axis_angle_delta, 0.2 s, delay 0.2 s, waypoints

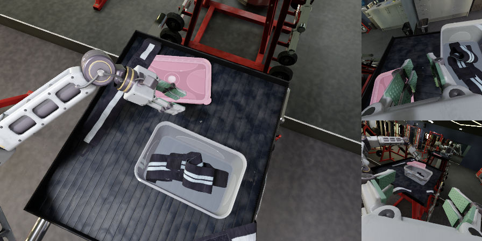R 303 -63 1534, 35 89 -29, 92 -38 -4, 112. L 518 632 1366, 70 -37 -61, -48 -88 0, 36. Camera 402 356 1956, 17 34 -93, 92 -39 2

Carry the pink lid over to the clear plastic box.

right position: 0.0 0.1 0.0
left position: 0.2 8.3 -2.6; rotation: 0.39 0.28 0.88 0.4; gripper: 3.9
